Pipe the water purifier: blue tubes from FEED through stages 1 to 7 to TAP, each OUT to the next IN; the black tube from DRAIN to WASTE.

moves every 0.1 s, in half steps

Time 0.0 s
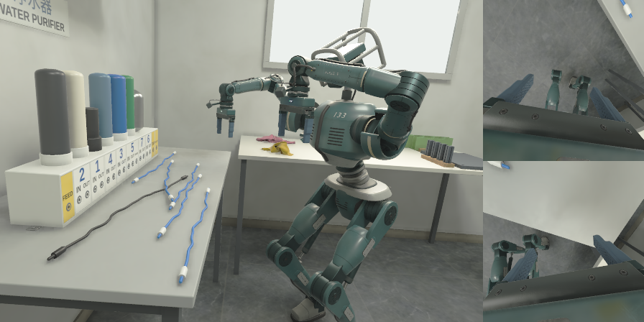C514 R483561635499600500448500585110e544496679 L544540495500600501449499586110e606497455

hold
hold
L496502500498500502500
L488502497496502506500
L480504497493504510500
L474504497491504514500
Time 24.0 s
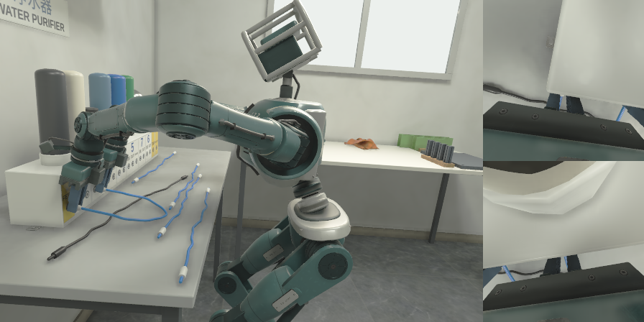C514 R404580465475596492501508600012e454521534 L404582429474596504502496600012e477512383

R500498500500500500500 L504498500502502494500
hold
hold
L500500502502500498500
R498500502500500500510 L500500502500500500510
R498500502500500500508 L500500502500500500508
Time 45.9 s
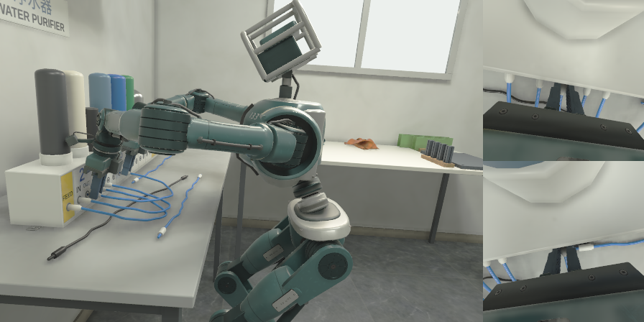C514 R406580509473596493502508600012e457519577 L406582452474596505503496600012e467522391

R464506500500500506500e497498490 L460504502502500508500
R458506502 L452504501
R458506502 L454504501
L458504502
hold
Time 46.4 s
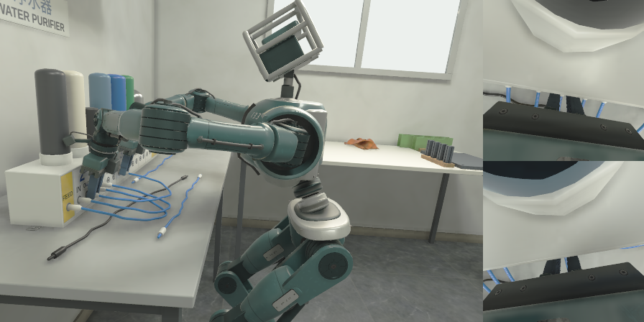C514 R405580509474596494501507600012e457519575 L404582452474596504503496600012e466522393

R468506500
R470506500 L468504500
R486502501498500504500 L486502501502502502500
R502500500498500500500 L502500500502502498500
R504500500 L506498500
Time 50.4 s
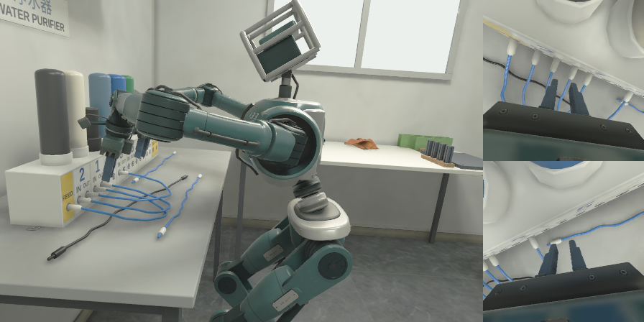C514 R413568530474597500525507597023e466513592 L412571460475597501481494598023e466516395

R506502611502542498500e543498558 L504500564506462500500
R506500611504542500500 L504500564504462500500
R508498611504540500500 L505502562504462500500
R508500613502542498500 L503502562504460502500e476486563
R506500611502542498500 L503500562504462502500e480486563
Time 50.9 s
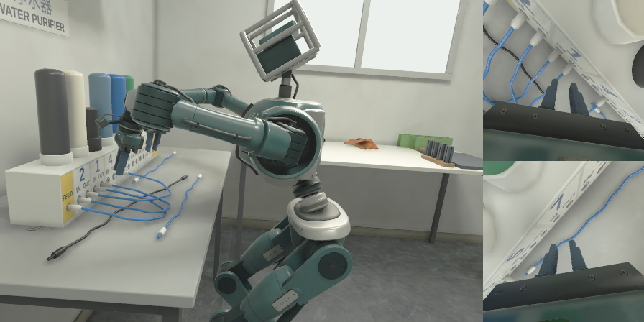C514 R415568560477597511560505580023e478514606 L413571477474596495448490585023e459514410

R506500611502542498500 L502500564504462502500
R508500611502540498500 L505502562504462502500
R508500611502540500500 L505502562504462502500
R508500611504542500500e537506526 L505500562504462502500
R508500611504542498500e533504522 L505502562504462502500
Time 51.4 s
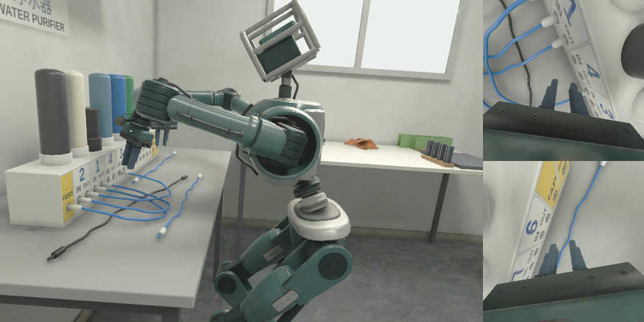C514 R417568589484597521586503552023e489518616 L414571494474596488422486561023e455512428

R508502609502542498500e531508520 L505504562502462502500
R508506609500540498500 L505508562502462502500
R508510611502540498500 L505510562502462504500
R510516609502540498500 L505516562502462504500
R510520605502540498500 L505520560502464504500
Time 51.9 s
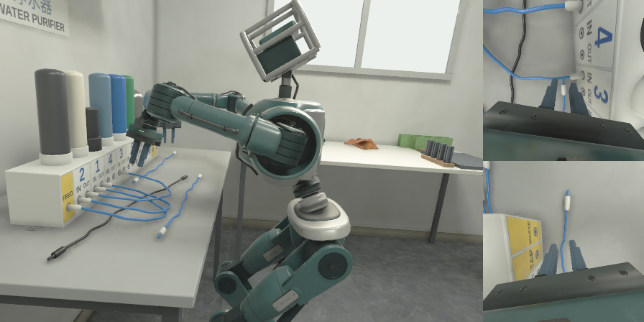C514 R420571618495597525599501517023e495521620 L415574510476595481406483530023e455514449

R508524599502538498500 L503524558502466504500
R507524591502534500500 L503524552500468502500
R504520568502526500500 L504520540500476502500
R503512546502518500500 L503512526500484502500
R501504520 L499506512502492502500
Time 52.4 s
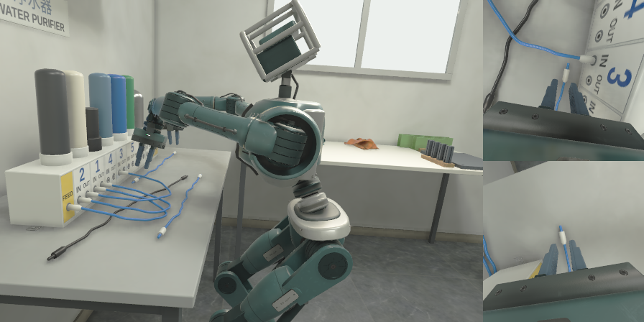C514 R421576637502597526600500492023e495523620 L416578521479595476402480508023e459519466

R500502506500502500500 L500502504
R500500500
hold
hold
hold
R498514502 L494512496498500500497
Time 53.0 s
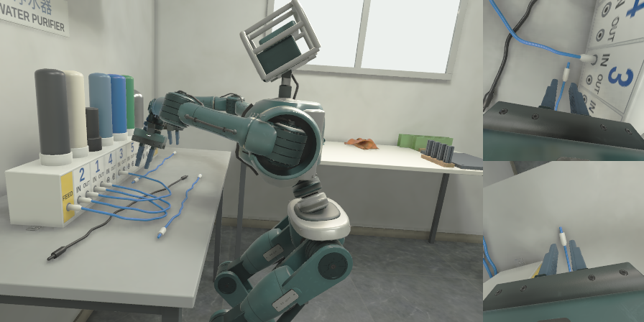C514 R421576637502597526600500492023e495523620 L415578521478595476402480508023e459520466

R498530502 L488524491496500500496
R498544504e496502498 L485536489
R500548506e496508500 L485540487498500500500
R500540506e496508500 L487538489498500500500
R500534506e498510500 L490530491
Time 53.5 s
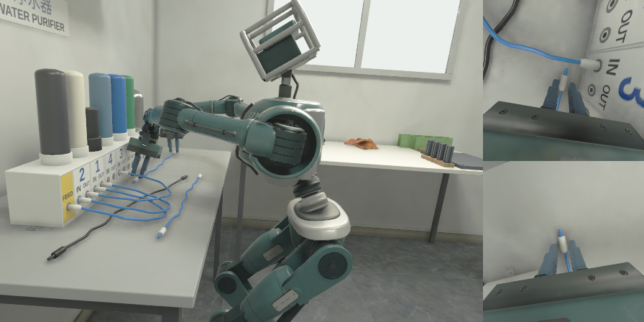C514 R421587638503597526600499492023e494525620 L412588518479594474402480509019e458524467

R500524506 L494524496
R502516504 L496516496
R500508502 L498508498
R500506502
hold
R500506502500500500477 L500506498498500500481
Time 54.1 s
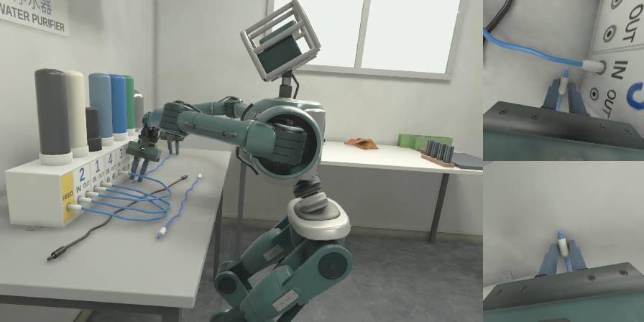C514 R421589639502597526600500492023e494526620 L411590518478594474402480509019e458526467

hold
R500506502500500498500
hold
hold
hold
R504498502 L496496502
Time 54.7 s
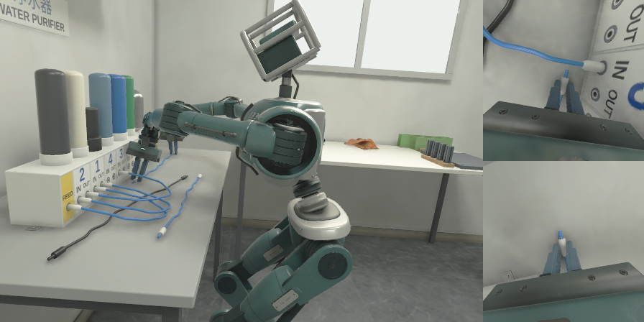C514 R421589639502597526600500492012e493526620 L412590518479594474402480509012e458526467

R504486500500498498500 L498486502500502500500
R499462490500492500500 L500462502500508500500
R497438476500484500500 L500440496500514500500
R496424458500476500500 L500426492500520498500
R495418442500470500500 L501418486500526496500
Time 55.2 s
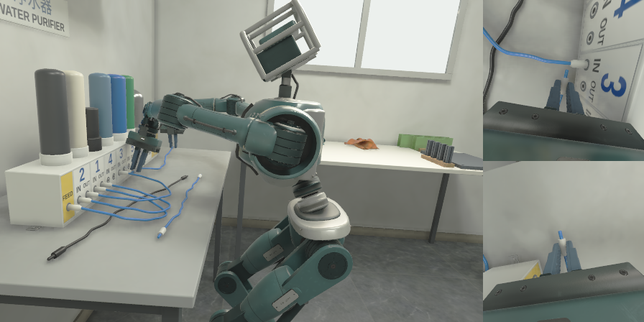C514 R421578634499597526600500503012e496524621 L411579517477594476404481518012e458520464

R496420430500466502500 L501420482500532496500
R495428420498464502500 L501426478500534498500
R495442410498462500500e498476494 L501440476498536498500
R494456401498460500500e492478492 L501454474498538496500
R494474397498460502500e485482489 L502472472498538496500
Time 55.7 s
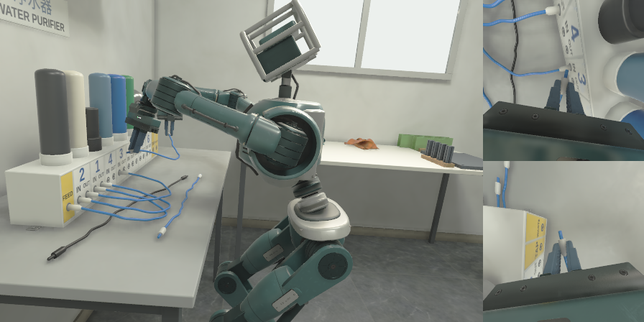C514 R419561612489597524593501536012e496518620 L412561511474595483413484548012e457510452

R492486391498458502500 L500484472498538496500
R492494389498458502500 L500494470498538498500
R492500387498458500500 L502496470498538498500
R492502387498458500500 L502498468498538498500
R494500389498460500500e465484474 L500498468496538496500
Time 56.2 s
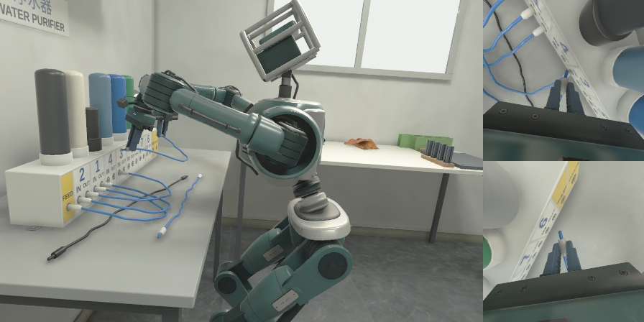C514 R417559583480596517572503569012e489515615 L412559503472596491435488575012e456508439

R494500389496460502500e464482470 L500500468496538496500
R492500387496458502500e460486466 L502500470496538498500
R492506387498458500500e458486462 L502502468498538498500
R492510387498458500500 L500508468498538498500
R494518389498458500500 L500518468496538498500
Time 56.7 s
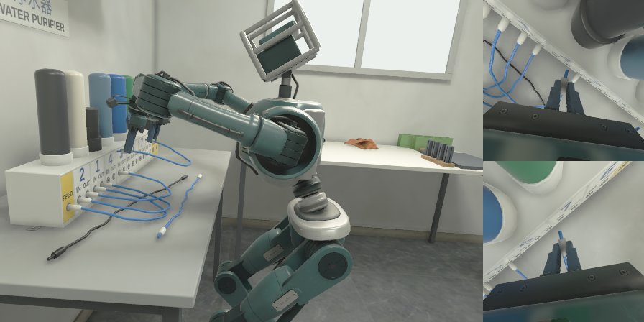C514 R415559556475597508545504589012e478511605 L412559496473596498462491592012e456510427

R494530395496458500500 L500530470496538500500
R494544401496458502500 L500542472496538500500
R495558406496460502500 L502556472496536500500
R497564416498468500500 L501562476498528500500
R496564428498478500500 L501564480498520498500
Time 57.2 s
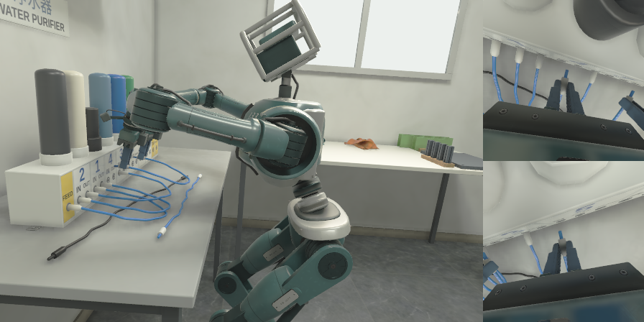C514 R414572527474596496507506600012e466515594 L412572488475597504497495600012e456517416

R497550448498488500500e474514464 L499550484498510498500
R500534468 L501534490500504500500
R501516484 L500516496
hold
hold
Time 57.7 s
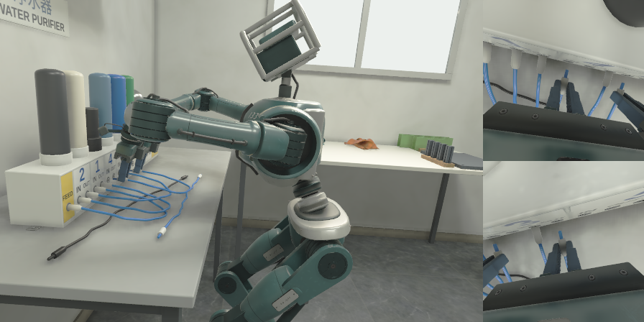C514 R413580519474596493502507600012e462518588 L412580485475597505502495600012e456521414

hold
R492500502 L494504500
R484500501 L488506499
R482500499498498502500 L486508499498498500500
R484498499 L486506501
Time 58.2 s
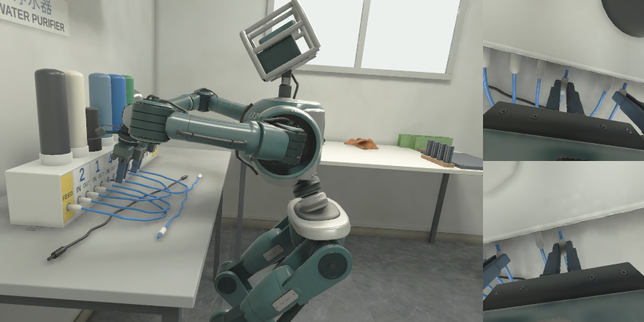C514 R410580519474596492501508600012e462518587 L410581485475597504501496600012e456522415

R484498501 L486504501
R484500499 L484502499
R484502499 L484500499
R480502501500500502500 L482500501
R484504501 L484504501
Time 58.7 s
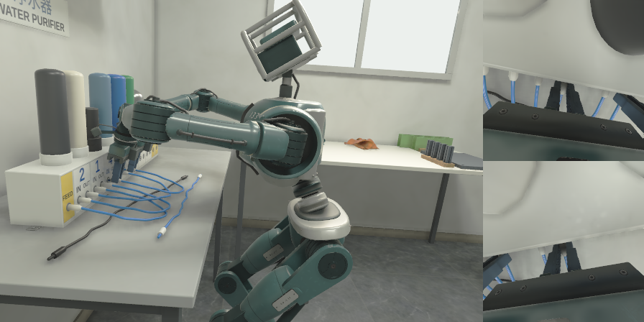C514 R407580519474596492501508600012e461519586 L407581485476597504501496600012e455522417

hold
hold
R484504501500500502500 L486504501500500502500
R474504501500500504500 L478504501502500504500
R466506500 L470504500
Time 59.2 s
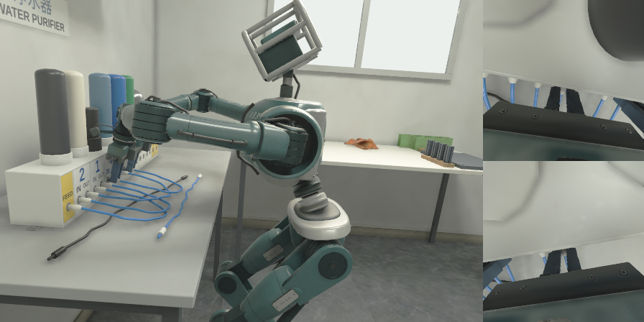C514 R406580519474596493500508600012e461519585 L406581485475597504501496600012e455523417

R460506500500502506500 L464506500502500506500
R462506502 L468506502
hold
L472506500502500506500
hold
R472504500 L474504501
R486502501498500504500 L488504501502500502500
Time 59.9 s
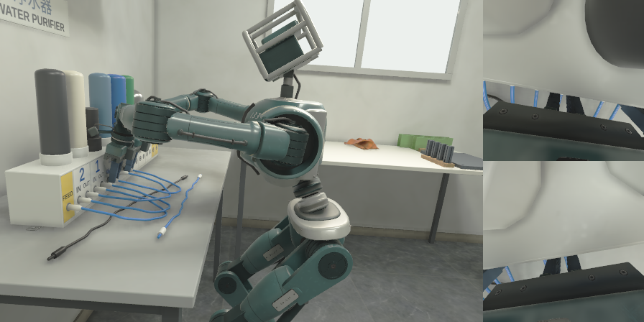C514 R405580519474596493501507600012e460520584 L405581485476597504502497600012e455523418

R500500500498500500500 L502502500502500500500
R504500500 L506500500
hold
hold
R500500500 L502500500
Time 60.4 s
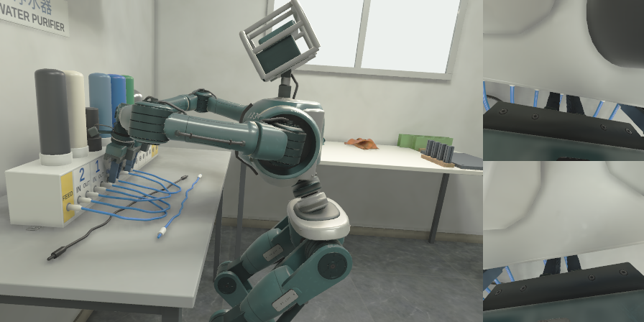C514 R405580519474596493501507600012e460519585 L405581485475597505502496600012e455523417

R498502500500500500510 L500500500500500500510
R498502502500500500508 L500500500500500500508
hold
hold
R500500500
R502494500 L502492500
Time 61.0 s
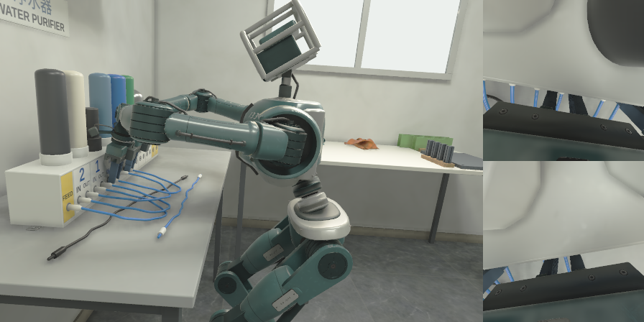C514 R405580519474596494501507600020e460519585 L405581485475597505502496600020e455523417

R508482500 L508482498
R520464505500502500500 L518466493
R531454512500506500500 L533454486500496500500e513466477
R547454517500516500500 L546456469498484498500
R561464521502528500500 L557468453498472498500
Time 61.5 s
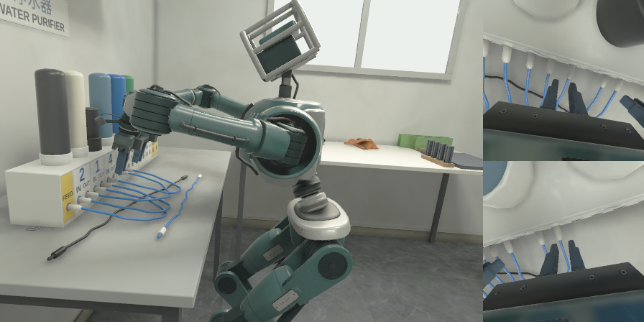C514 R413570522473596496509507599020e464515589 L413572480476597502494496600020e458516412

R567478526502544498500e523468519 L562486435498458498500
R571490528502558498500 L564496423498446500500
R570498530504564498500 L565502418498440498500
R572500530504566498500 L565502418500438498500
R573500528502566498500 L565502418498438498500
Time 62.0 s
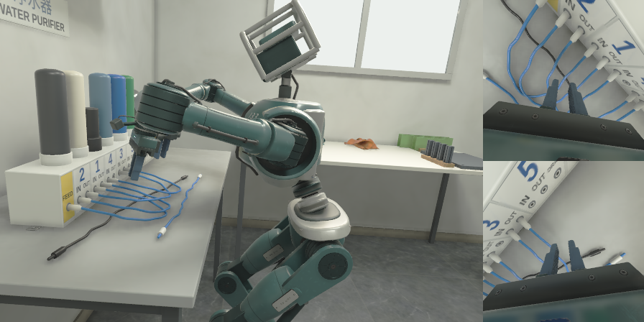C514 R432568529477596512559504581020e469508593 L430570460477597489447497585020e466513397

R573500528502564498500 L565502418498438498500
R575500528502566498500 L567504418498436496500e543494448
R575502526502566498500 L567506418498438496500
R575510526502566498500e512488509 L567510418498438496500
R575518526502564498500e511492511 L567518420498438498500
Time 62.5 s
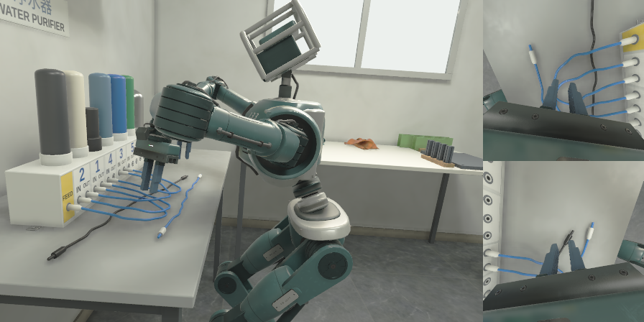C514 R452570537489597524594502534020e472505596 L448572439488597478409499542020e478513382

R571524524500562498500e511500515 L564526425498442498500
R565530522500558496500e507508512 L558532431498446498500
R549526515500544496500 L543528448500460498500
R533520510500528498500 L528520466500474498500
R516510505500514500500 L513510485500486498500
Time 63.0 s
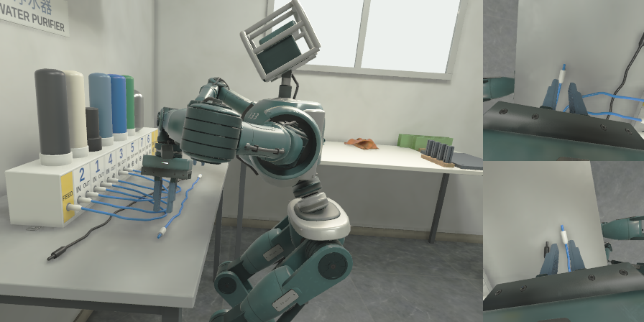C514 R466576541501597526600500495020e474506599 L460578425498597474400500506020e491519371

L504504496
R500500500
hold
R500502500 L500502500
R500514502 L498512498
R500528504 L498524498
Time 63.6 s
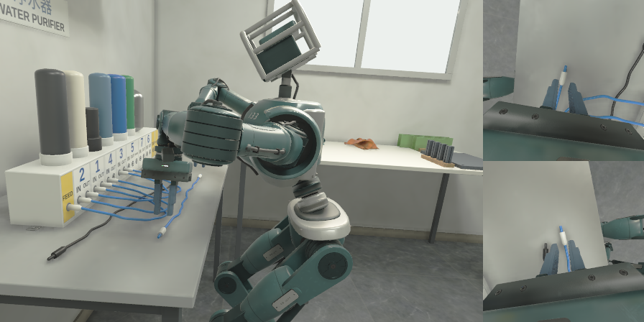C514 R466578541502597526600500494020e473507599 L460580424499597474400500505020e491520370

R500542508 L498534496
R498548508500498500500 L498540496
R500542508 L498538494
R500532506 L498530494
R500524506 L500524494
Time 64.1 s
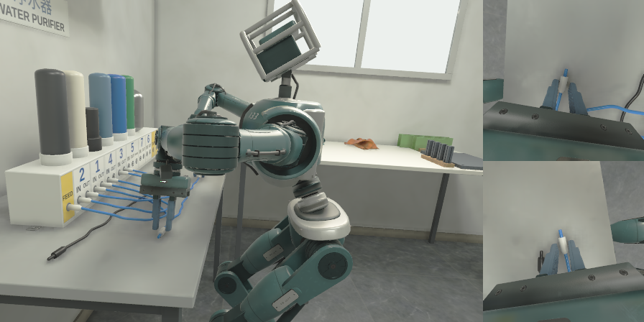C514 R465588543502596526600500495020e472513600 L460589423499597474400501505020e491524370

R500516504 L500516496
R500508502 L500508498
hold
hold
R502504502500500500480 L500502500500500500480
hold
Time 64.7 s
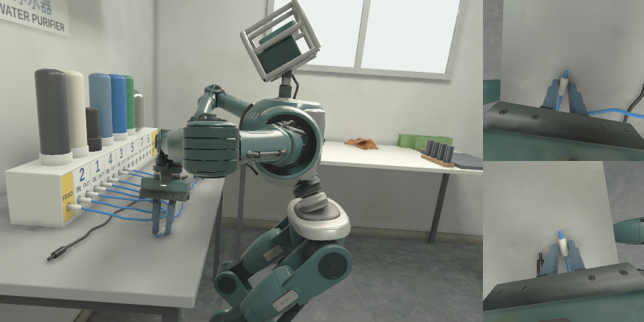C514 R466590543501597526600500495015e472514600 L460591422499597474400501506018e491525369

hold
hold
hold
hold
R498496500e500490496 L498494502
R496484500500498500500 L498482504500504500500
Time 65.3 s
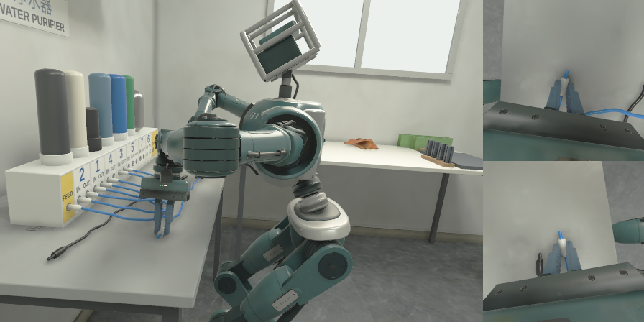C514 R466589543501597526600500495012e472514600 L460591423499597474400500506012e491525369

R492460498500492500500 L494462508500508502500
R486440497500486500500 L489444515500514502500e491472512
R478422495500476500500 L482428529500524502500e483458519
R472414492500468500500 L476418539500530500500
R464416492500462502500 L469420548500536502500
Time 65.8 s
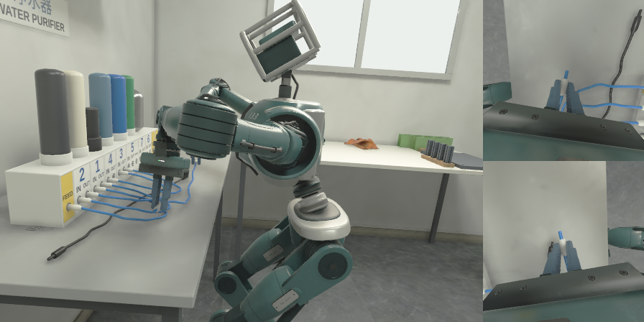C514 R461573542497597526599500512012e476506601 L456575428494597475402499522012e488517373

R459424490500458502500 L465428558500540502500
R451442487500454502500 L458444568500544502500
R445460485500450502500e500488494 L452458577502548502500
R439478485500446502500e496496494 L445476585502552502500
R437490484498446502500 L443490589502552502500
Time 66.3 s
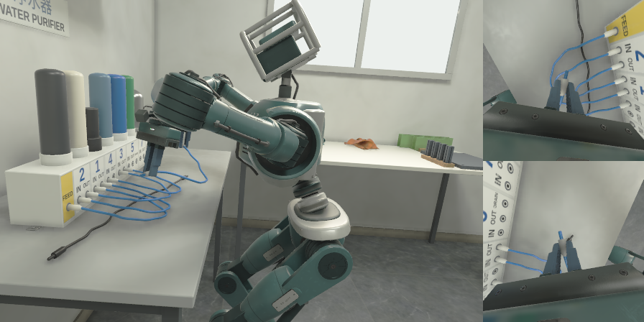C514 R448559539484596521585502553012e477502599 L444561447483597481420498560012e476508386

R435498484498446500500 L443498589502552502500
R435500484498446502500 L443498591504552502500e456496562
R435504482498444502500 L443502593504552502500
R437506484498444502500 L445504589504552502500
R439516485498446500500 L445514587504552502500
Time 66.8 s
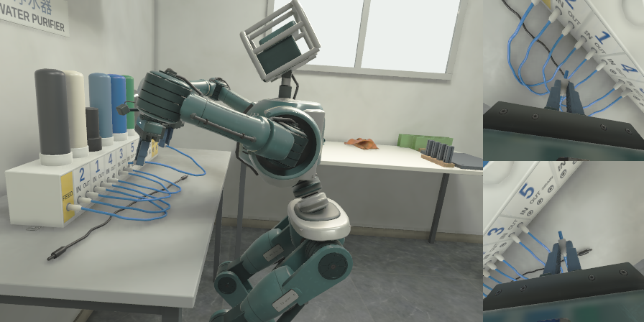C514 R431559535475596509549504587012e474507599 L429562471477597493457496590012e464509403

R441528485498446500500 L445526583504552502500
R447546485498448502500e488528499 L452544577502548502500
R453560487496452502500 L456558570502544502500
R461568490498464500500 L463568558502534502500
R466568492498474500500 L467570548502524500500
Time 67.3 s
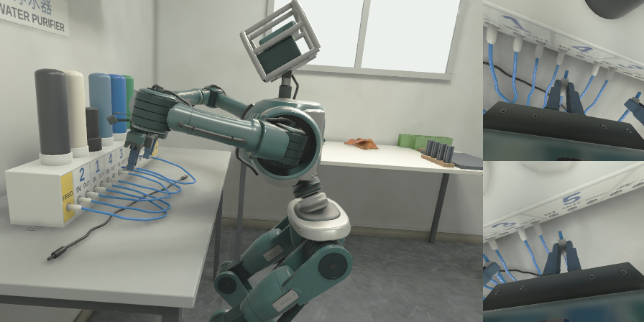C514 R417572532474596496508506599012e470515598 L416574491476597505497494600012e456518417

R476552491498486500500 L478556533502512500500
R486536495500494500500 L487538521
R494516498 L494516508502502502500
R498506500 L498506502
L500500498500500500500
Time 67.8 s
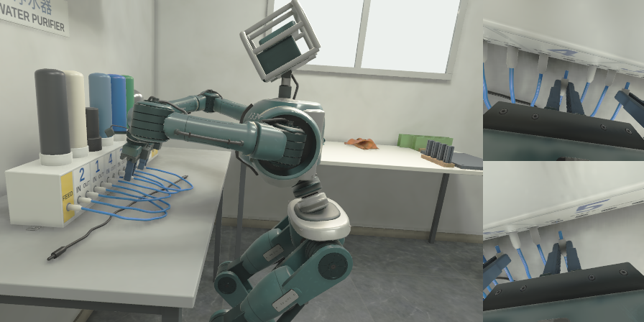C514 R413580531474596494502507600012e467520597 L413583496476597508503493600012e454523422

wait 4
R502498500
hold
hold
hold
R492500500498500502500 L492500500498500500500
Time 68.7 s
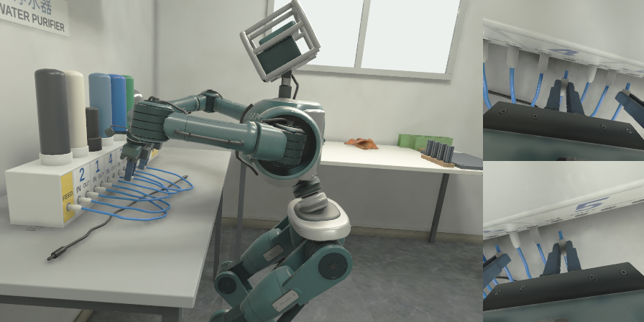C514 R413580531474596494502507600012e468520597 L413583496476597507503493600012e454523422

R484500499 L484500501
R482500499 L480500501496500500500
R482500499 L482500499
R484500499500500502500 L484500501498500502500
R484500501 L484500501
